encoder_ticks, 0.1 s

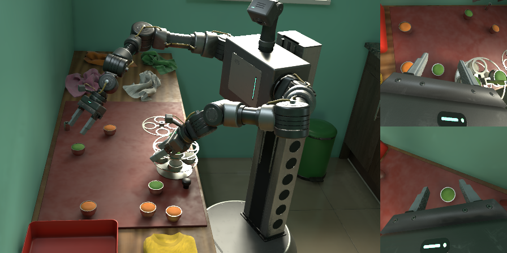R joints 99 22 -111 75 -38 -15 -55, 779 -152 133, 68 21 -70, 29 -96 0, 73. L joints 114 48 -117 117 -34 -9 -66, 590 191 186, 52 -48 -71, -68 -73 0, 73. Torso joints 660. Base. Camera 1169 1423 1083, -43 -75 -50, -89 45 8
3175,2300,785,2899,1610,1882,1422,73,3342,2597,720,3380,1659,1947,1296,73,660,0,0,2048

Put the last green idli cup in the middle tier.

3139,2297,776,2888,1643,1865,1405,73,3342,2597,720,3379,1659,1948,1295,73,660,0,0,2048
